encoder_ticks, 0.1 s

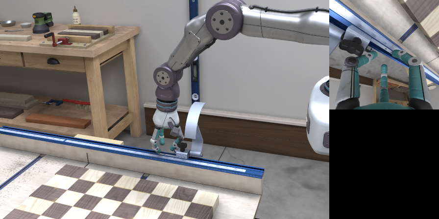R joints 4 75 66 32 -12, 544 -33 90, 11 -1 -99, 98 14 10, 35, tips 0 -23 122, 22 13 123, -22 13 123. Torso joints 861. Camera 114 928 675, 37 -84 -41, -92 -38 -5
2094,2907,2802,2413,1909,35,0,-23,122,22,13,123,-22,13,123,861

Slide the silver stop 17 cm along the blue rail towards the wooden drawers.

2100,2834,3020,2273,1904,38,0,-27,124,22,12,123,-22,13,123,861
